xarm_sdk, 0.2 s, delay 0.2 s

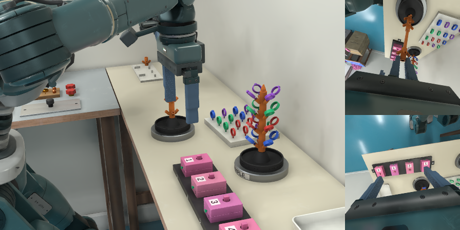R 315 -362 227, 0 0 -100, 0 100 0, 110. L 413 13 233, 0 -64 -77, 100 1 -1, 14. Base. Camera 73 -1092 515, 27 89 -37, 95 -31 -5
right.set_servo_cartesian([315.1, -362.4, 226.6, 180.0, 0.0, -179.9])
right.set_gripper_position(850)
left.set_servo_cartesian([412.5, 12.6, 233.2, -179.5, 39.5, 90.7])
left.set_gripper_position(110)
base.move(0.0, 0.0, 0.0)

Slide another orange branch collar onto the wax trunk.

right.set_servo_cartesian([315.1, -362.3, 226.6, 180.0, 0.0, -179.9])
left.set_servo_cartesian([413.2, 12.4, 182.4, -179.5, 39.6, 90.7])
left.set_gripper_position(64)
base.move(-0.1, 0.0, 0.0)
